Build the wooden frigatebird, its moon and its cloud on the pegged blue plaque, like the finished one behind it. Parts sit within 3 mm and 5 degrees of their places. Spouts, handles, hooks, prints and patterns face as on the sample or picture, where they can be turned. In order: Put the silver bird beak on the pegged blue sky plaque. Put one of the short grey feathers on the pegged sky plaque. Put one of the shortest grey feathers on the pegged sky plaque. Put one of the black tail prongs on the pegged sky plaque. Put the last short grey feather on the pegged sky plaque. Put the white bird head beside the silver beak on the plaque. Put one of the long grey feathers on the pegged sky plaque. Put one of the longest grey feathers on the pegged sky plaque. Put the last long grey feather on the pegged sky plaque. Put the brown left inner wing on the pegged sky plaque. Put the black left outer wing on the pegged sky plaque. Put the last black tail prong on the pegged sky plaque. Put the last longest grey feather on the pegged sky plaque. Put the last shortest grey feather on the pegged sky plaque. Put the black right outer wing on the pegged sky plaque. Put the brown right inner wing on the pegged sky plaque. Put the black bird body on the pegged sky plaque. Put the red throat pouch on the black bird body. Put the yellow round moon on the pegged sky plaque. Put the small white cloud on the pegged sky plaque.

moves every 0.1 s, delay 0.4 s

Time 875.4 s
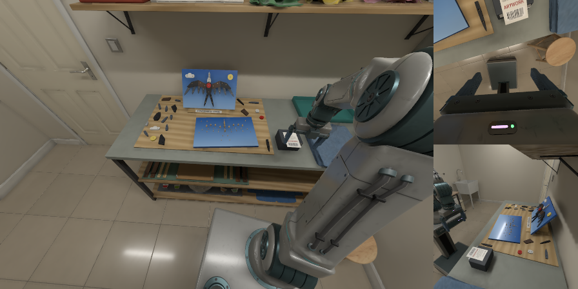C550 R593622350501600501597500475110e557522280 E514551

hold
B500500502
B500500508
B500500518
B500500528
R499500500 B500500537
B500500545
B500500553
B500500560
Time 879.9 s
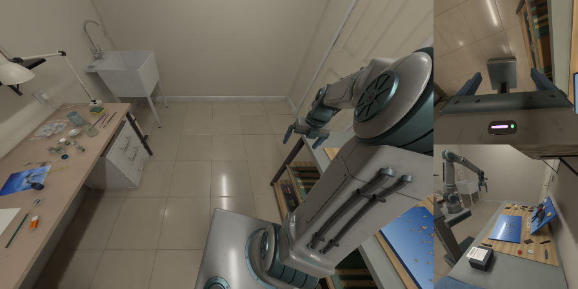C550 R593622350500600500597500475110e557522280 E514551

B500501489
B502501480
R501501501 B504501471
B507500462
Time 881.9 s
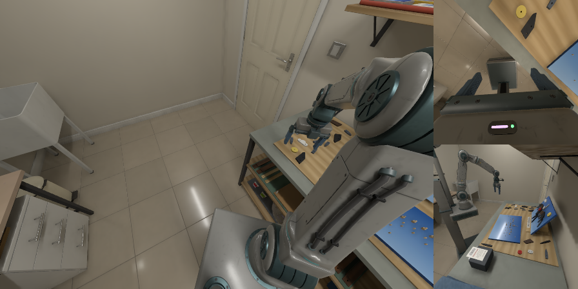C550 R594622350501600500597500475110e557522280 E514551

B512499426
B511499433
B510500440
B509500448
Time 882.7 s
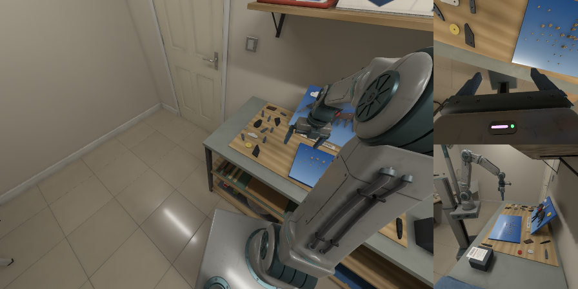C550 R593622350501600500597500475110e557522280 E514551

R499500500
hold
hold
hold
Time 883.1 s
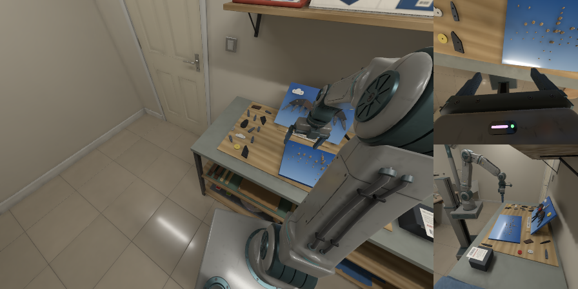C550 R593622350501600500597500475110e557522280 E514551

hold
B500500500
E488499
E462495
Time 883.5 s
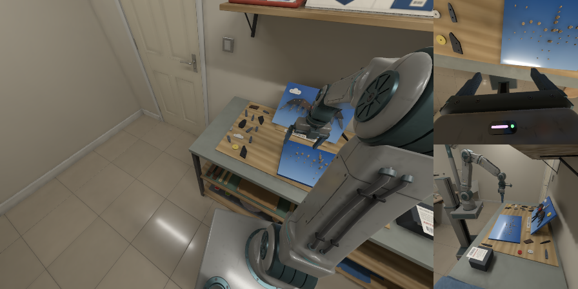C550 R593622350501600501597500475110e557522280 E514551

E429491
E405488
E399488
E417490
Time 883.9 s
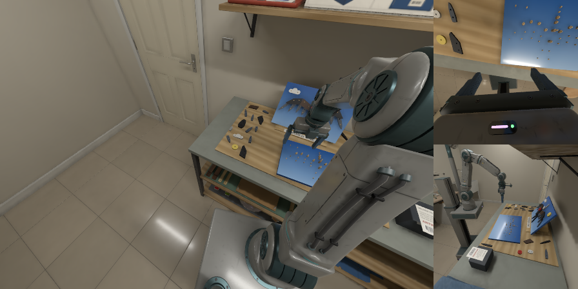C550 R591622351501600501597500477110e556522281 E513551

hold
hold
hold
hold
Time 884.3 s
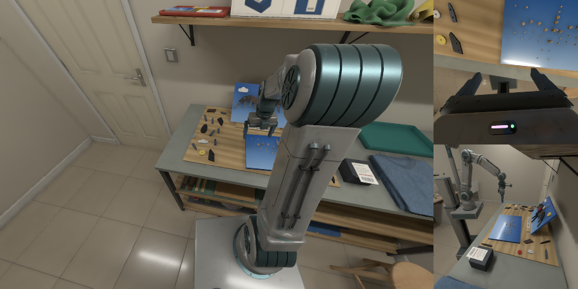C548 R544623374500600501599500512110e535523296 E493548

hold
hold
hold
B502500497
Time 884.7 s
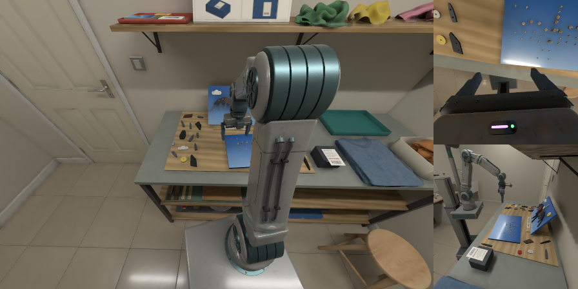C547 R525623378500600501597500524110e527523300 E486547

B509500485
B521499466
R501501502 B533498446
B540497433
B542497432
B538498438
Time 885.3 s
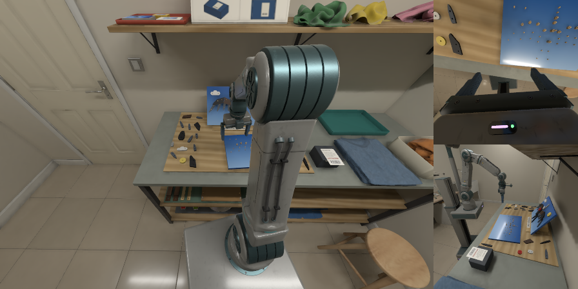C547 R525623378500600501597500524110e527523300 E486547

B530498452
B517499471
R500499498
R499499498
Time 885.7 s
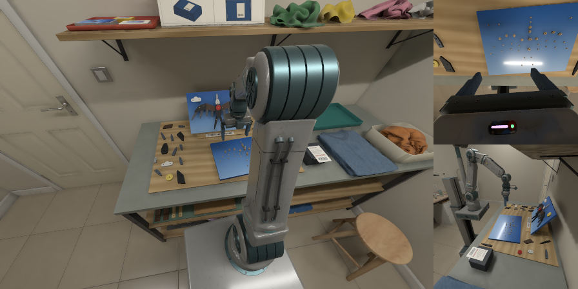C547 R525623378500600501597500524110e526523298 E486547

hold
hold
hold
hold
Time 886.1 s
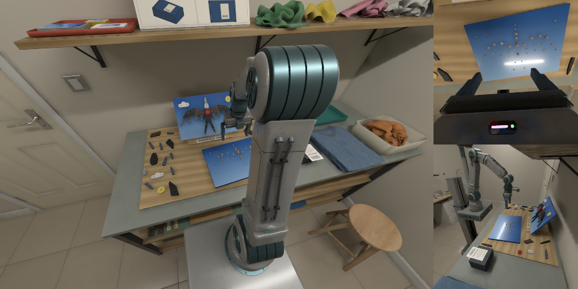C547 R525623378500600501597500524110e527523300 E486547

R492505499
R481511497
R463516495
R449517493500499500460
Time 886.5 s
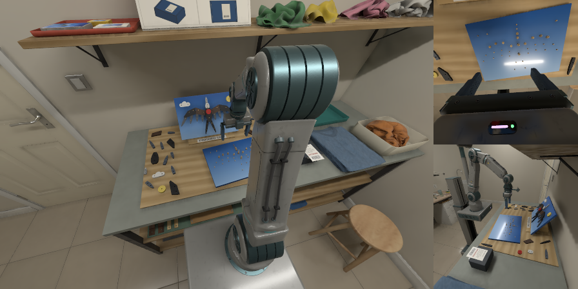C547 R525623378500600501597500524110e527523300 E486547

R441517492500499500460
R438516491500500500460
R438516491500500500460
R437516491500499500469
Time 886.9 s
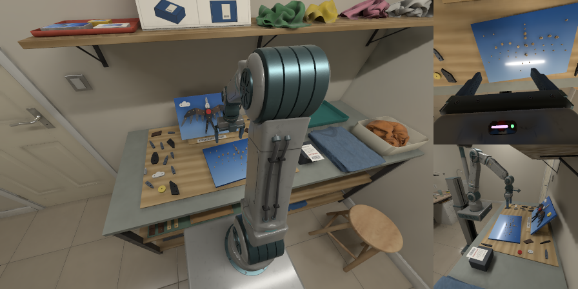C547 R515627377500600501597500524110e525523301 E486547

R437516491
R437515491
R438515492
R438516492
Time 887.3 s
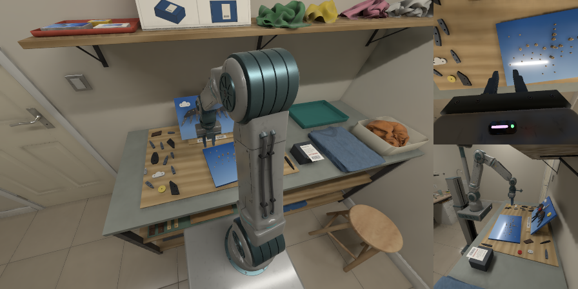C547 R490634373501600501597499525027e517525305 E486547

R438517491
R438518491
R438518491
R438519492500499500500
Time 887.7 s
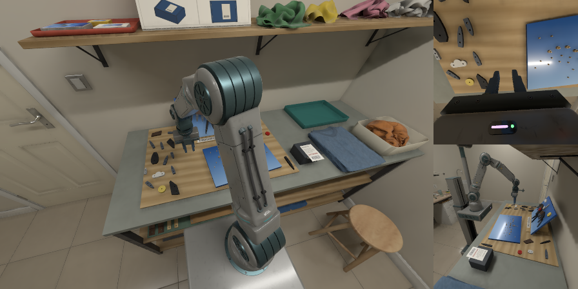C547 R465640370501600500597499526027e507530310 E486547

R438520492
R439522492
R440524492
R444527492
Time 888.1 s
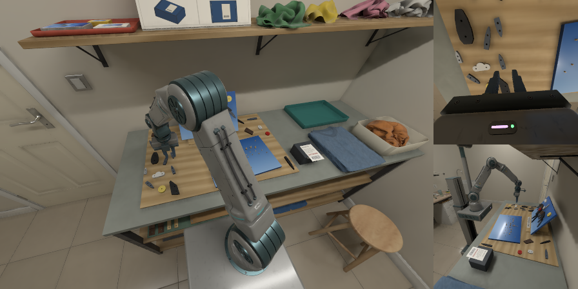C547 R440647367501600500597499526027e493537315 E486547

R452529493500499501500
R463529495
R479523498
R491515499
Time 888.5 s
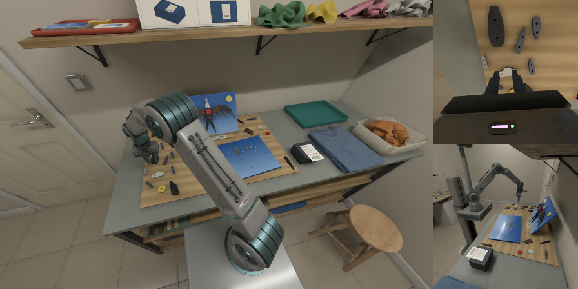C547 R416657363501600500596499526027e477550318 E486547

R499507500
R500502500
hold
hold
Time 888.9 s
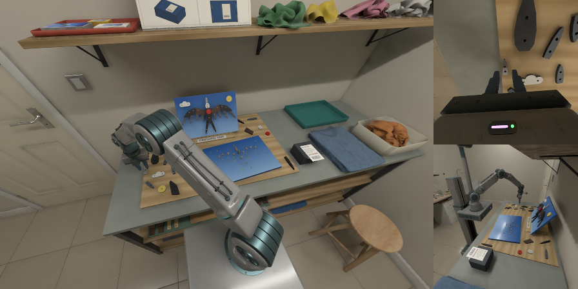C547 R403667362501600500596499527027e466562320 E486547

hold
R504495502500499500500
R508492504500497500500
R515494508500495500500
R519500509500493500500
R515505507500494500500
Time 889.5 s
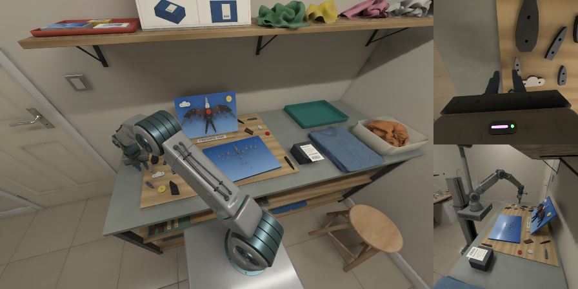C547 R402668361500600500596500527027e465564320 E486547

R508505503
R502504501
hold
hold
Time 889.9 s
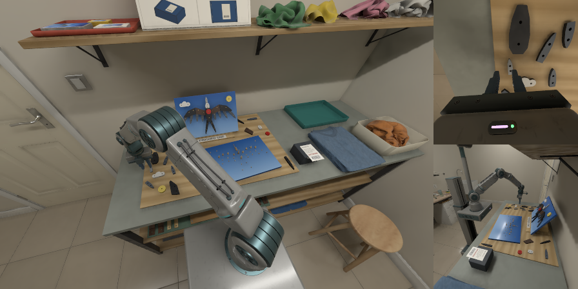C547 R407667364500600500594500533027e468561321 E486547

hold
hold
R499506499
R499512499
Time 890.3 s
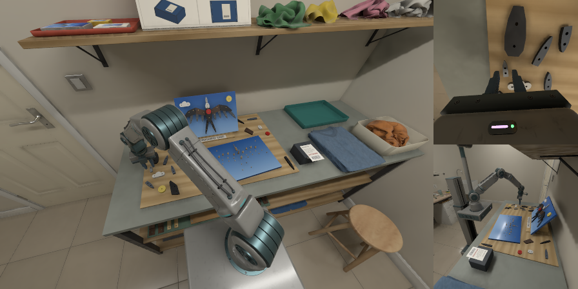C547 R409668365500600500593500536027e469561322 E486547

R500516499
R500514500
R500510500
R500505500
hold
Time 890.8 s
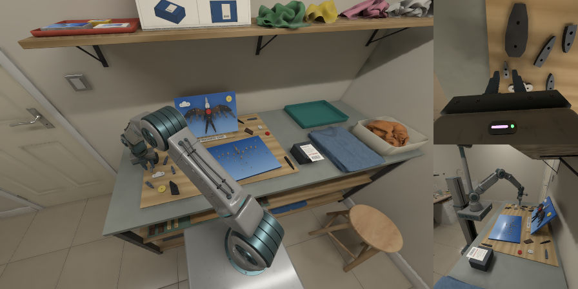C547 R409671365500600500593500536027e468562323 E486547

hold
hold
R500500500500500500473
hold
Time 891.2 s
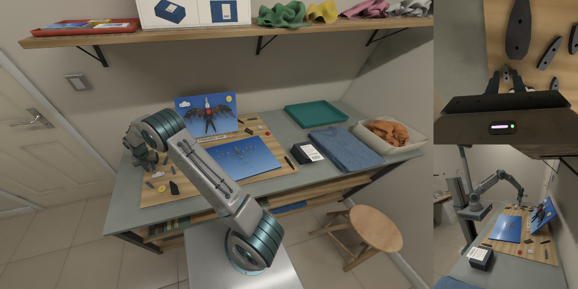C547 R409675365500600500593500536027e467564324 E486547

hold
hold
hold
hold
R500495500
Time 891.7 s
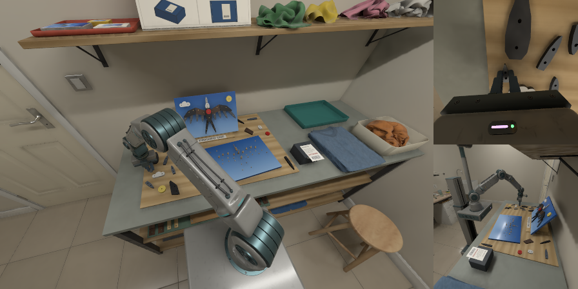C547 R409675365500600500593500536012e467564324 E486547

R502489501
R512480504
R525474509
R543474515
R556478520500501500500
R564484522
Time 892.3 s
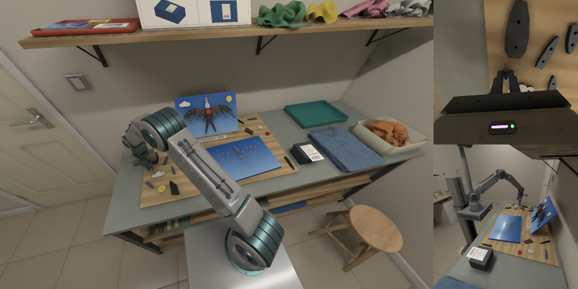C547 R410672365500600500593500536012e468563323 E486547

R565488522499501500500
R565492522
R565493523
R565494523500501500500
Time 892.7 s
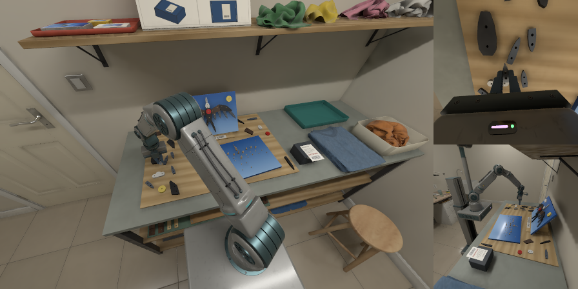C547 R424663370500600501593500536012e478553324 E486547

R566496523
R566498523
R566498523500501499500
R565499523
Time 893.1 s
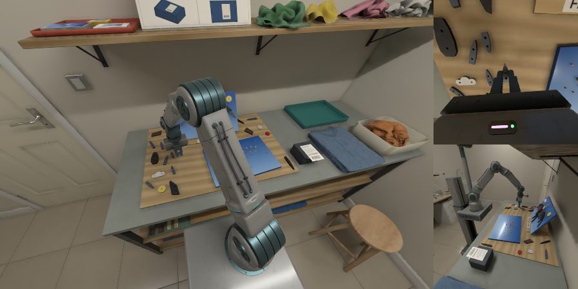C547 R453659380500600500594500535012e493545326 E486547

R565501523
R566502523500501500500
R566503523
R565505523
